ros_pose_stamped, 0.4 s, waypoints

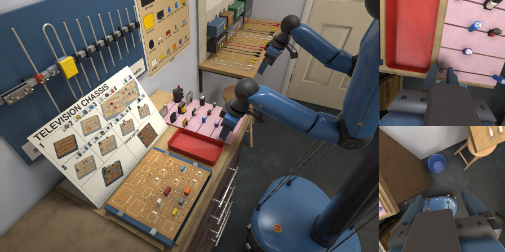R 456 -159 117, 30 0 -96, 0 -100 0, 94. L 388 287 61, 25 5 -97, 21 -98 0, 27. Base. Camera 64 842 707, 49 -53 -69, -76 -64 -4
right_pose: {position: {x: 0.4559, y: -0.1591, z: 0.1170}, orientation: {x: -0.989, y: -0.002, z: -0.149, w: 0.000}}
right_gripper: {position: 0.0940}
left_pose: {position: {x: 0.3883, y: 0.2875, z: 0.0606}, orientation: {x: -0.986, y: -0.103, z: -0.130, w: 0.014}}
left_gripper: {position: 0.0269}
base: {forward: 0.0000, left: 0.0000, turn_left: 0.000}

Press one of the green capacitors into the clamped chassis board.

right_pose: {position: {x: 0.4559, y: -0.1592, z: 0.1169}, orientation: {x: -0.989, y: -0.002, z: -0.149, w: 0.000}}
left_pose: {position: {x: 0.3876, y: 0.2883, z: 0.0522}, orientation: {x: -0.986, y: -0.102, z: -0.130, w: 0.012}}
left_gripper: {position: 0.0228}
base: {forward: 0.0000, left: -0.0001, turn_left: 0.000}
